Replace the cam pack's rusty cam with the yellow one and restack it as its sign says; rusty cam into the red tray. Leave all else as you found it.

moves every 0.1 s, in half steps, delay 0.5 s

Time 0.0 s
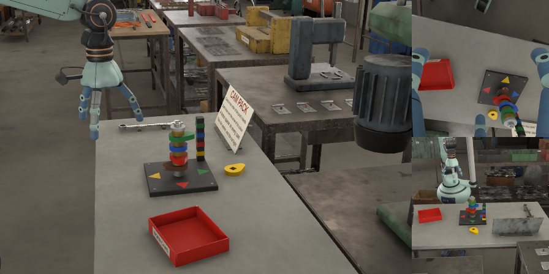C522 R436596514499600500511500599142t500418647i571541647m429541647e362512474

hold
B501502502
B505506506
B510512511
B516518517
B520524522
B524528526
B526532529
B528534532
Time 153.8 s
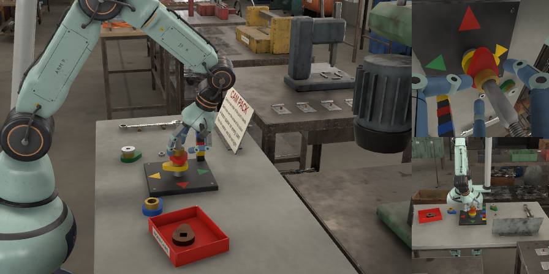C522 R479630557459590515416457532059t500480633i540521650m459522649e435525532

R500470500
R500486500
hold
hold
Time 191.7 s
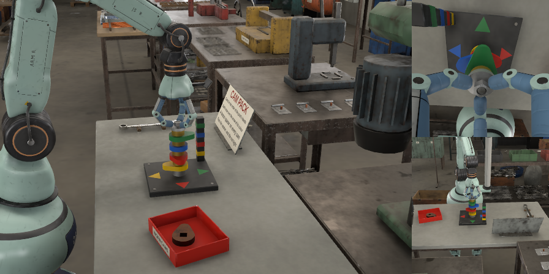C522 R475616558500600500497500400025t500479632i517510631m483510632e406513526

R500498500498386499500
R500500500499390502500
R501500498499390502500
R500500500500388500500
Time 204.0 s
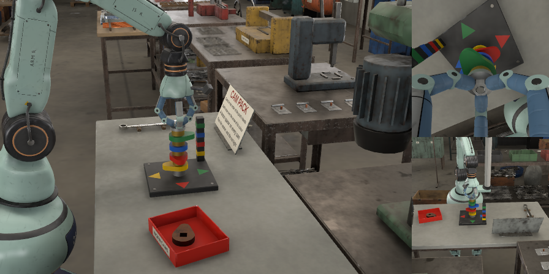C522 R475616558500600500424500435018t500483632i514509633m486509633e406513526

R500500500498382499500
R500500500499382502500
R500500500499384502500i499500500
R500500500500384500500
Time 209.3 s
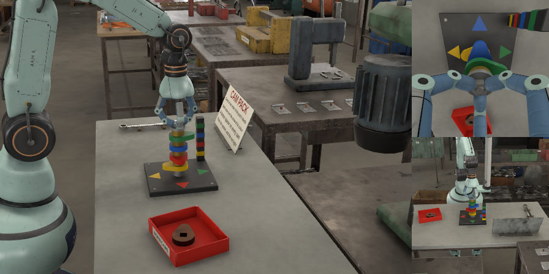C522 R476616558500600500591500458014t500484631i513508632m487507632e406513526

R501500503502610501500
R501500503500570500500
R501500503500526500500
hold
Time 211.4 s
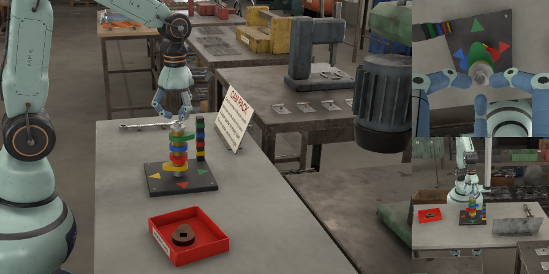C522 R475609558500600500453501412027t500479632i519510632m482511632e403512525

Rt500485511i513508511m486507511
Rt500467516i532519516m468518516
Rt500453513i545526512m455526512
Rt500459505i540523504m460523504
Rt500471499i524514498
Rt500486497m490506497
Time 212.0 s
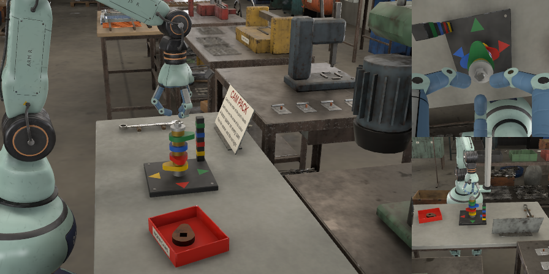C522 R475608558500600500453500412030t500477634i520511634m480512634e402512524

hold
Rt500498499
Rt500499499i501501498m500500499
Rt500511504i492496503m508496503
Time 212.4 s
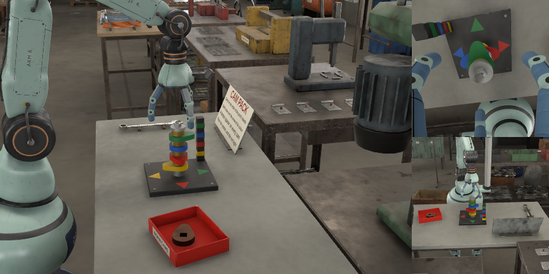C522 R475608558500600500453500412133t500428649i566538649m434538649e402512524

Rt500511504
Rt500511504i493495503m508496503
Rt500511503i493495502m508495502
Rt500510502i492495502m508495502
Rt500509502i492496502m508495502
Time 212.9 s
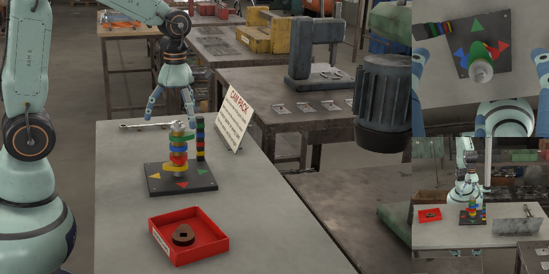C522 R475608558500600500453500412142t500418646i570541647m429541646e402512524

Rt500506501i492496502m508495502
Rt500505500i492496501m508496501
Rt500504500i492495501m508496501
Rt500504500i492495501m508496501
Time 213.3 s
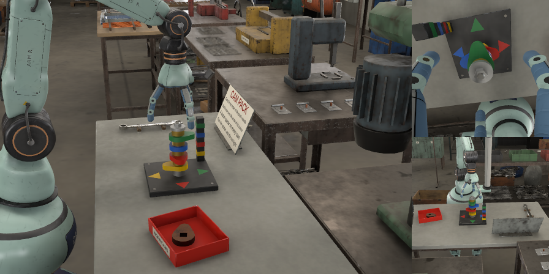C522 R475608558500600500453500412126t500431651i562536650m438536650e402512524

Rt500504500i492495501m508495501
Rt500504500i492495501m508495501
R500494504500496500500t500504499i492496500m508495500
R497486512500488500500t500504500i492496500m508495500
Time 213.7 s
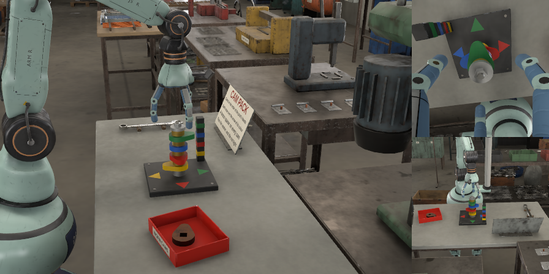C522 R475608558500600500453500412105t500441653i553531652m448530652e402512524

R491478527500472500500t500504499i492496499m508495499
R486470548500450500500t500505499i492495499m508495499
R480478567502428501500i493495499m508496499
R477500584503412499500t500505499i493495499m508496499
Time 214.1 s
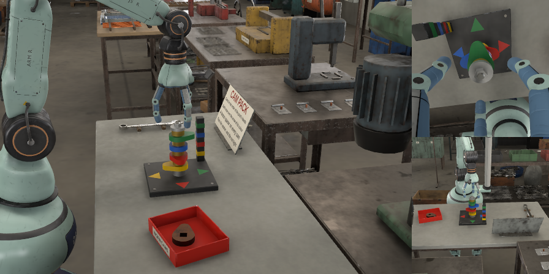C522 R475608558500600500453500412087t500446653i544525653m457525653e402512524

R474524593504402500500t500505499i493496499m507496499
R472538597503396502500t500505499i493496499m507496499
R472546600503394502500t500504498i495497498m505497498
R472548600502396504500t500504499i496498499
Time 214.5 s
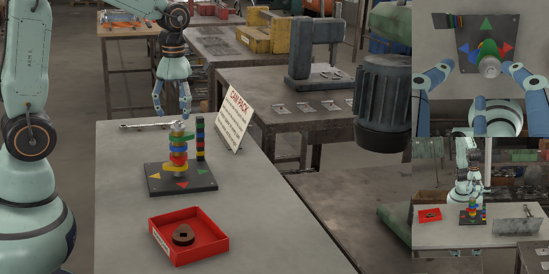C522 R474603564500600500473500404069t500451652i534520653m466520652e402512524

R473548598502396504500t500504499i498499499m502498499
R472548597504396505500t500504498i498499498m502498498
R471548599502396504500
R472548600502396504500t500503498i498499499m502499499
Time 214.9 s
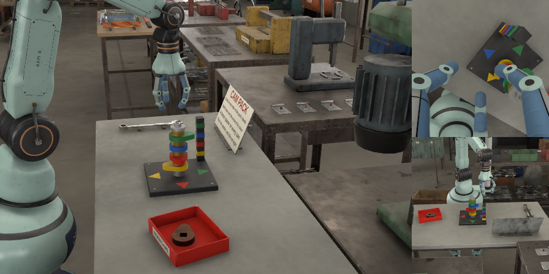C522 R468607583499600502543502410053t500457651i527515652m474515651e408513528

R472548600500394504500i497498498m503499498
R472546597500396504500t500502499
R471546599500396504500
R471546599499396502500i499499499
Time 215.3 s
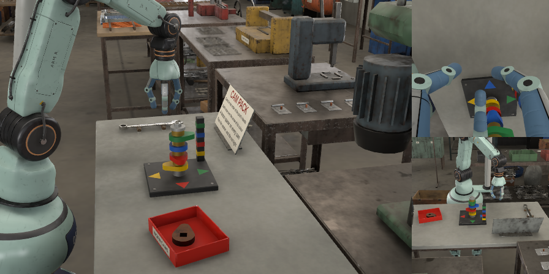C522 R462617604495600501594505466044t500462649i523513650m478513649e417518541

R471548599499396502500
R470546596499396502500
R474544589497402501500
R476538578497416501500
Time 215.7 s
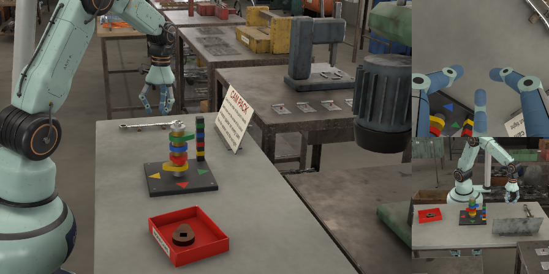C522 R456627626493600496590508543037t500465647i520511648m481511647e423527559

R481528561500436500500
R489518540500456500500
R496510519500478500500
R496504507500492500500
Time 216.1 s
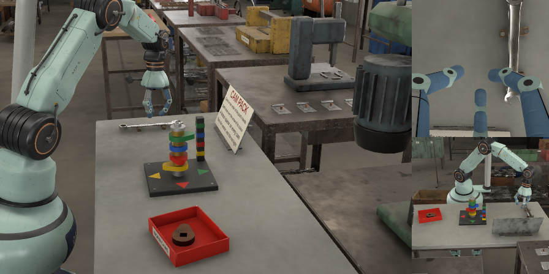C522 R450637647497599490533511594035t500466646i519510647m482511647e424540579

R499500502503498499500
hold
hold
hold
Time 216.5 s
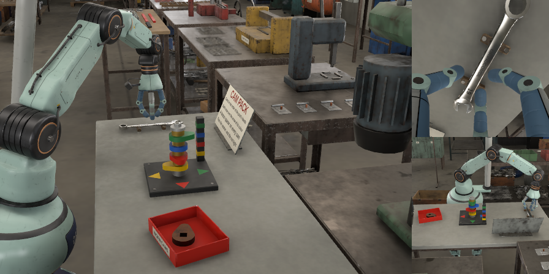C522 R446643660502599487484513598035t500466646i519510647m482511647e421551590

R502510501
R503522502500498500500
R503530502
R503532499
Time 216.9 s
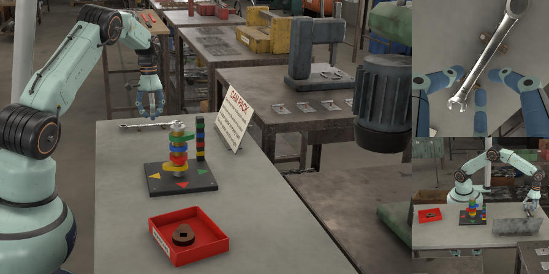C522 R446644661502599488480512597035t500466646i519510647m482511647e421551591

R500526496
R501516494
hold
hold
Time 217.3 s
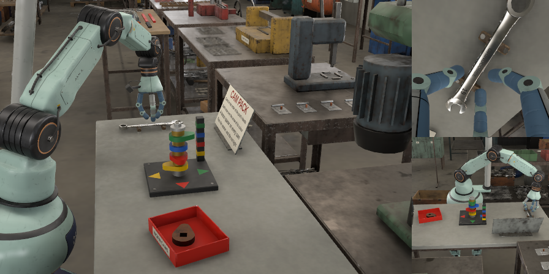C522 R446646661503599488480512597035t500466646i519510647m482511647e422552591

R500500500
hold
Rt500510500
Rt500506503
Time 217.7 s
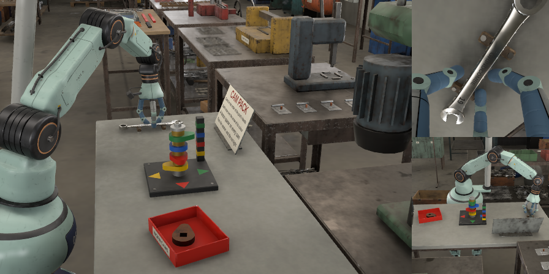C522 R446651661502599488479512597035t500466646i519510647m482511647e422554592

Rt500506503
Rt500506502
Rt500509501
Rt500510499
Rt500511499i499500500
Rt500513497m500499500
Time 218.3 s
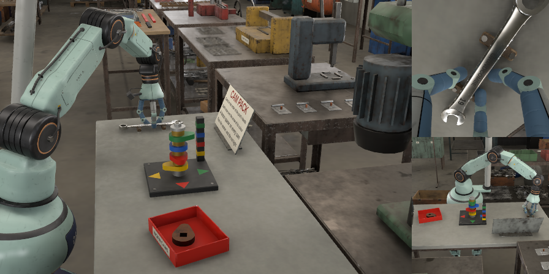C522 R447651660503599488479512597031t500472647i519510647m482511647e422554592

Rt500514496i499498500m499497500
Rt500517493i499495499m499494500
Rt500519491i499492498m499490499
Rt500521489i499489497m501489498
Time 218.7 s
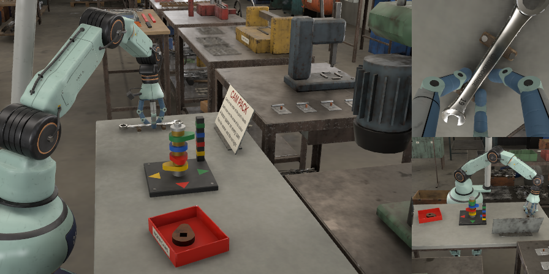C522 R447651660503599488479512597027t500478650i519511647m482511647e422554592

Rt500521489i498488497m502488497
R500500500
R500494500
R500484500
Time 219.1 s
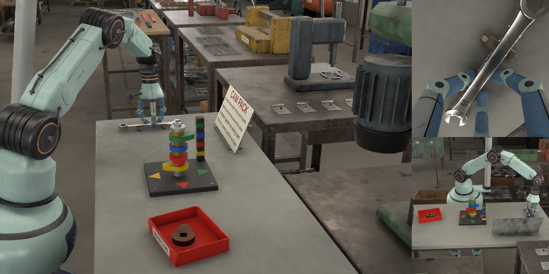C522 R447651660503599488479512597026t500483650i518514647m482514647e422553592

R500468500
R500458500
R500462500
R500472500
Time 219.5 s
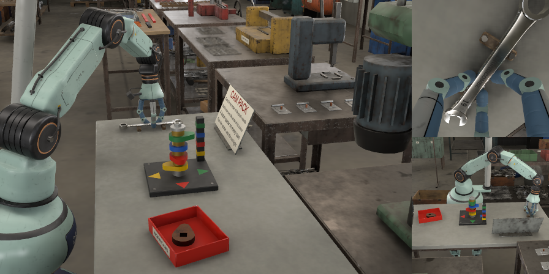C522 R447651660503599488479512597026t500484649i518514647m482514647e422553592

R500486500
hold
hold
R498494487
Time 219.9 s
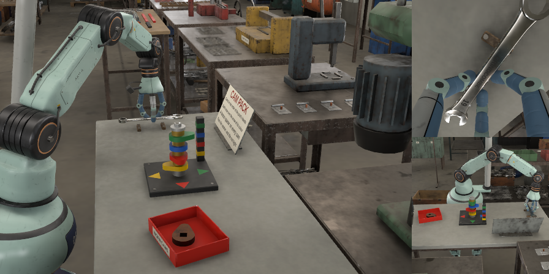C522 R447645660503599489479512597026t500484649i518514647m482514647e422551591

R498488471500498500500
R498480448500496500500
R499474426500494500500
R498468407500494500500
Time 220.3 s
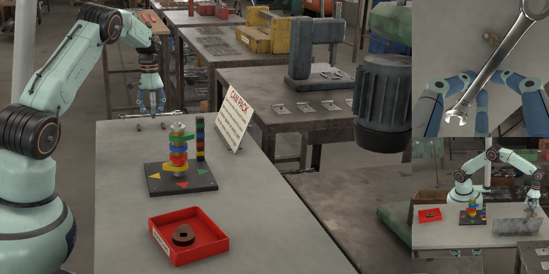C522 R447642660503599488479512597026t500484649i518514647m482514647e421550590

R499464398500494500500
R497464397500492500500
R496462396500492500500
R497462397499494502500
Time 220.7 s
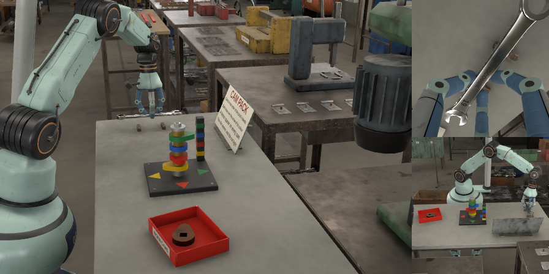C522 R446639652503599489477512597026t500484649i518514647m482514647e421544585

R498464395499494502500
R498464395499494502500
R498462395500494500500
R498462395498494499500
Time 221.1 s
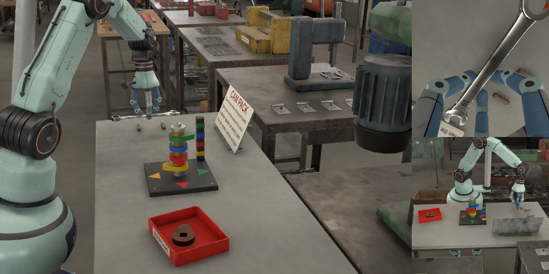C522 R446632630504599490472511595026t500484649i518514647m482514647e419529567

R498464395498492499500
R497464397499492502500
R497462394499494502500
R497462397498494499500
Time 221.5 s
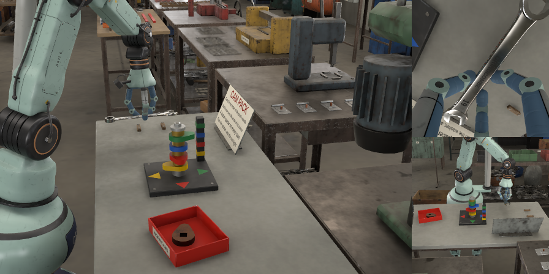C522 R445625608503600491468510594026t500484649i518514647m482514647e415519548

R497464397498494499500
R497464397499494502500
R499462393499492502500
R499468393497492501500
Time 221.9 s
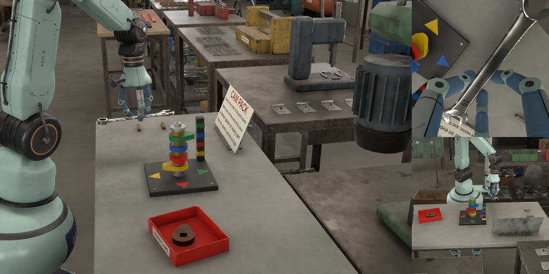C522 R444617585504600492463509592026t500484649i518514647m482514647e405513527

R498476395497494501500
R498494407498494499500
R502512425498494499500
R514520455
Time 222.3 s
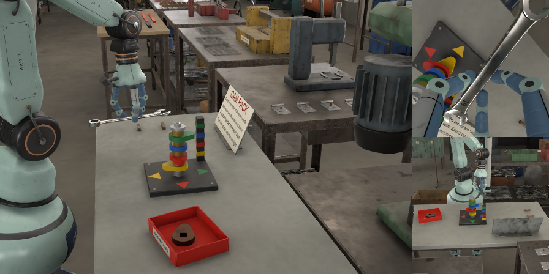C522 R443610563504600493458508590026t500484649i518514647m482514647e390512510

R526520487
R528514507
R522508515
R512504511500498500500
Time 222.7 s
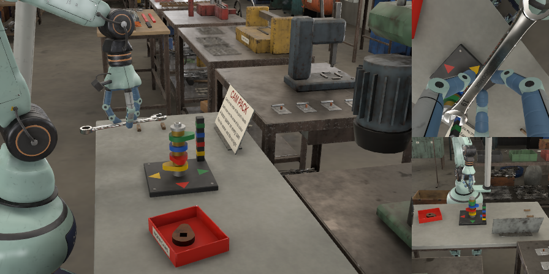C522 R443607542505600494454508588026t500484649i518514647m482514647e371513506

hold
hold
hold
R504500505500502500500
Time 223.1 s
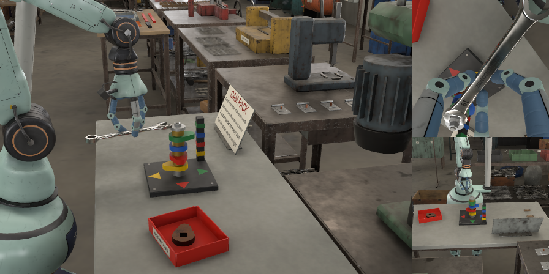C522 R447611540504600493453508588026t500484649i518514647m482514647e372512511

R508502509500504500500
R512504511
R512504511
R512504511
R512502511
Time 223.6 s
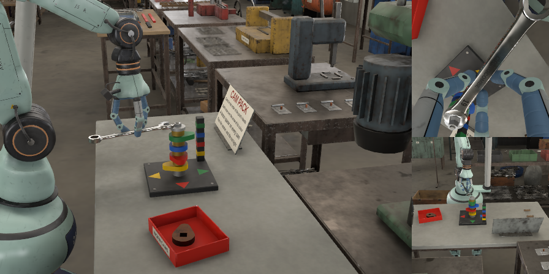C522 R448611541504600493452508587026t500484649i518514647m482514647e374512512

R512500511
R512500511
R512500511
R511500509
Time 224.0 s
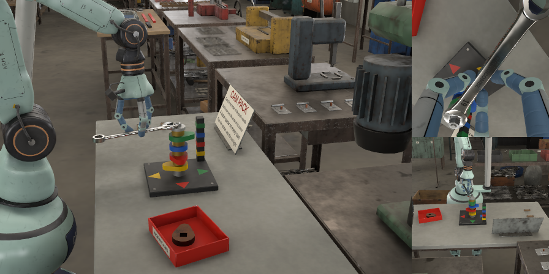C522 R451612543504600493454508588026t500484649i518514647m482514647e378512513

R506498506
hold
hold
R500500500
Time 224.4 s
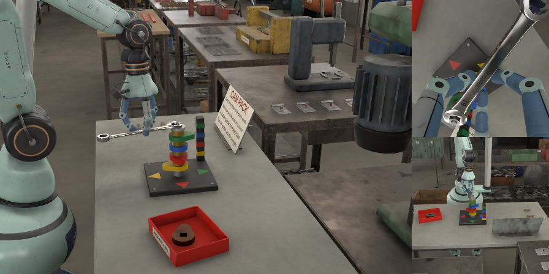C522 R453613546504600493454508588026t500484649i518514647m482514647e382511514

R500500500500502500500
R498500503500506500500
R498498508500510500500
R495498513500516500500
R493500517500522500500
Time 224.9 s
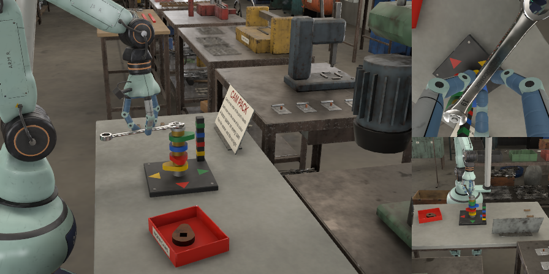C522 R455613547504600493454508588026t500484649i518514647m482514647e383511515

R491500523500528500500
R492500526500530500500
R494500527502530501500
R495498525503530499500
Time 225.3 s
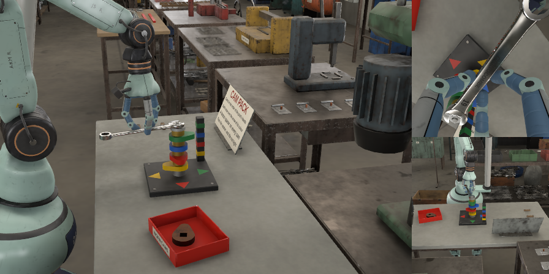C522 R454613548504600493459508591026t500484649i518514647m482514647e384511515

R497498526501532498500
R498500527500532500500
R500500528502530501500
R501500526502530501500
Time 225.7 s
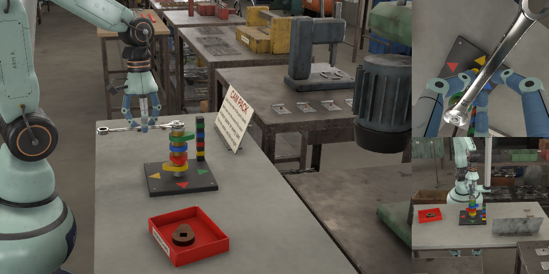C522 R452613552502600492478509597026t500484649i518514647m482514647e387511514

R503498527500532500500
R505500528500532500500
R506500526500530500500
R507500525500530500500
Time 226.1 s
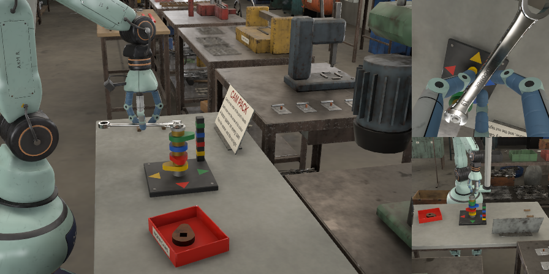C522 R452613558501600492501508600025t500484649i518514647m482514647e390511515

R508498526502530501500
R509498524502530501500
R512500523500530500500
R514500524501530498500
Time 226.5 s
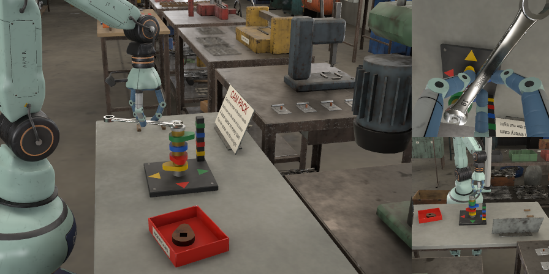C522 R453613563499600492525508597025t500484649i518514647m482514647e394511517

R514500524501532498500
R515498522500532500500
R518500522500530500500
R519500520502530501500
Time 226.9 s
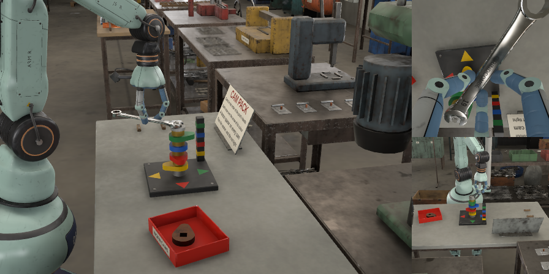C522 R454613568496600492546508589025t500484649i518514647m482514647e399512520

R520500518503530499500
R521498519501532498500
R522498517500532500500
R523500516500530500500i499491498
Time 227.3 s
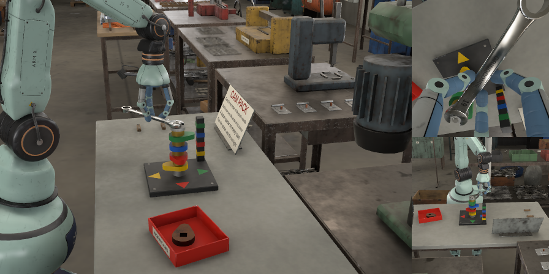C522 R457613573495600493565509576025t500483649i518514647m482514647e403512524

R524500514501530498500i499493498
R524500514501530498500i499493499
R525498512500532500500i499494499m502489497
R526500511500532500500i500494499
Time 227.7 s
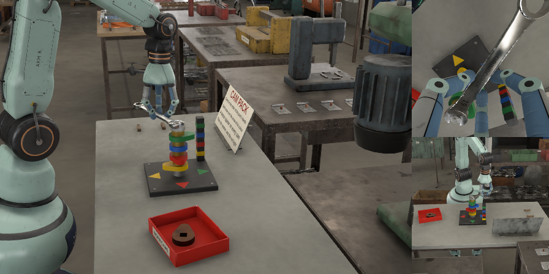C522 R461613577494600494581508559025t500483649i518513647m481514647e407513527

R527498509503532499500
R527498506503530499500
R525498505500528500500
R523498504500524500500
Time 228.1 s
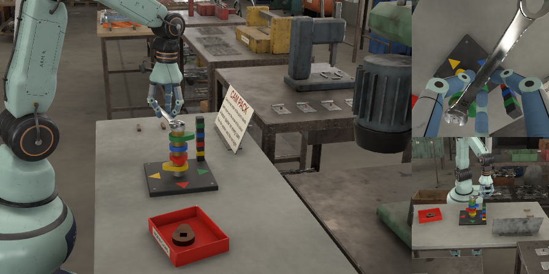C522 R466613579493600496592508539026t500483649i518514647m482514647e410514530

R519498504501518498500
R513498501501512498500
R509498501
R506498501500502500500
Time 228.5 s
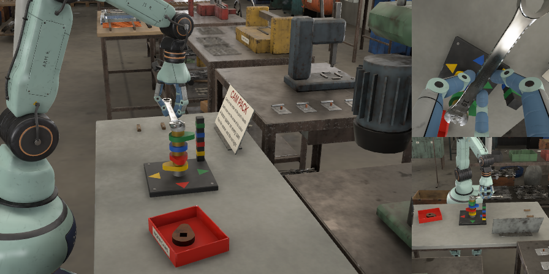C522 R471613581492600498598509517026t500484649i518514647m482514647e414515532

hold
hold
R515498502501514498500
R525498501501526498500
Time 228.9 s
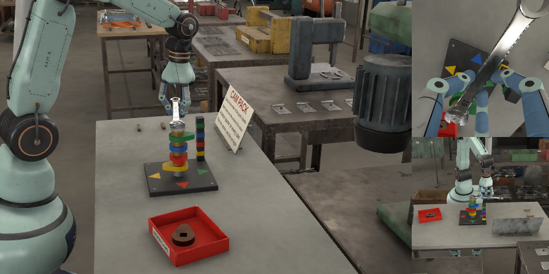C522 R474612581492600499599508505026t500484649i518514647m482514647e415516534

R521498500500520500500
hold
hold
hold
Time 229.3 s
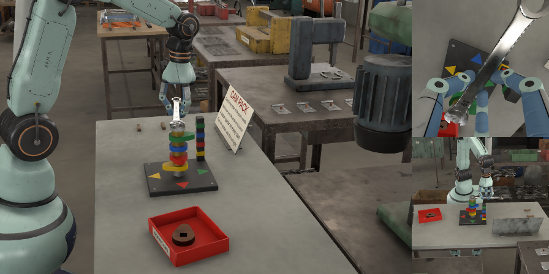C522 R474612581491600499600509504026t500484649i518514647m482514647e416516534

R512498500501508498500
R519498499501518498500
hold
hold
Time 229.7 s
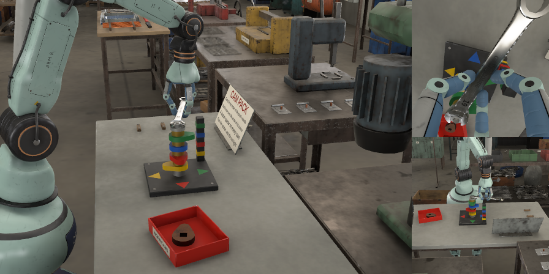C522 R477612581491600500599509492026t500484649i518514647m482514647e417517534

R504498500
hold
R507498500498502499500
R513498498500510500500
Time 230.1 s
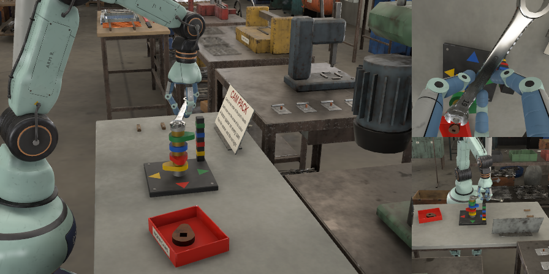C522 R478612581491600501598509485026t500484649i518514647m482514647e418517535

R518498497500518500500
R515498497501514498500
Rt500518491i499497499m501491498
Rm500493499
Ri499498500m500494499
